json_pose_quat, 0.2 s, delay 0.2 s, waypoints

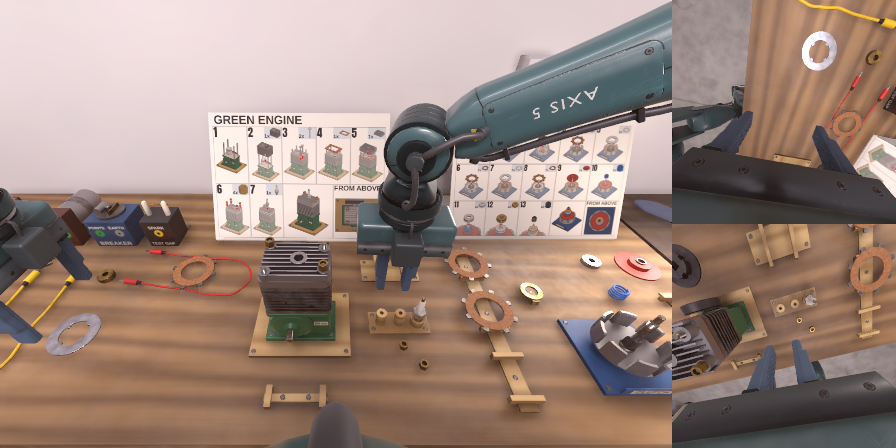R 388 -82 174, 1 0 -100, -5 -100 0, 24. L 345 361 186, 0 0 -100, 100 -1 0, 84. Base. Head 0 40. Camera 114 0 507, 77 0 -64, 0 -100 0
{"right": {"position": [0.388, -0.082, 0.174], "rotation": [0.000, -1.000, 0.026, -0.006], "gripper": 0.024}, "left": {"position": [0.345, 0.361, 0.186], "rotation": [0.000, 0.710, 0.704, 0.001], "gripper": 0.084}, "base": [0.000, 0.000, 0.000], "head": [-0.002, 0.697]}

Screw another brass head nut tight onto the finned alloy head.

{"right": {"position": [0.383, -0.112, 0.080], "rotation": [0.001, -0.999, 0.035, -0.004]}, "left": {"position": [0.346, 0.361, 0.186], "rotation": [0.000, 0.708, 0.706, 0.002]}, "base": [-0.001, 0.000, 0.000], "head": [-0.005, 0.696]}
